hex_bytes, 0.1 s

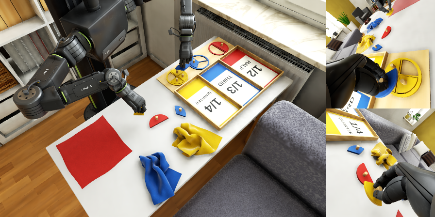R -144 835 597, 0 100 0, 88 0 -48, 4, tips 12 31 104, 20 45 105, 5 48 106, -8 36 47, -18 35 43. L 59 845 881, -1 100 0, 6 0 100, 3, tips 13 -30 104, 21 -45 106, 5 -47 105, -9 -35 47, -18 -35 43. Base. Camera 926, -4 81 58, 100 5 0

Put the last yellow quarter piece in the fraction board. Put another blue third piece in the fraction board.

90082180F7FF7F275AFFF8008008008008008008008008008008008008008008007B7871807800800877FFF8008008007FC80D7EF800800800800800800800800800800800800
